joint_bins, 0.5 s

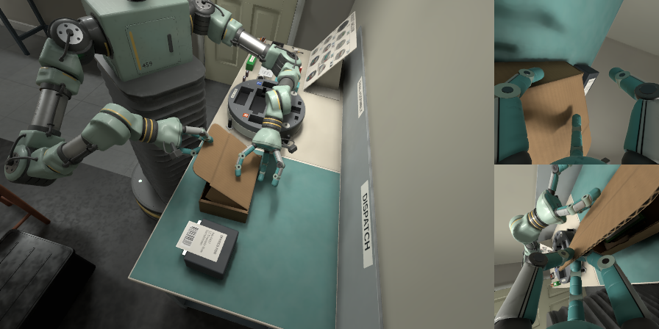R joints 50 43 -38 125 -120 72 -7, 474 -52 191, 31 82 -47, -42 -32 -85, 0, tips 0 -12 146, 4 2 146, -6 2 146. L joints 71 35 -72 98 -125 52 45, 628 29 122, 49 -65 -58, 84 17 51, 110, tips 0 63 147, 54 -32 147, -55 -32 147. Torso joints 359. Base. Camera 863 -299 710, -40 45 -80, 63 76 11

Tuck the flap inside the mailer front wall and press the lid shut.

145 120 123 118 129 140 130 8 128 128 128 128 128 128 128 128 128 122 130 135 128 128 124 139 198 128 128 128 128 128 128 128 128 128 128 128 128 128
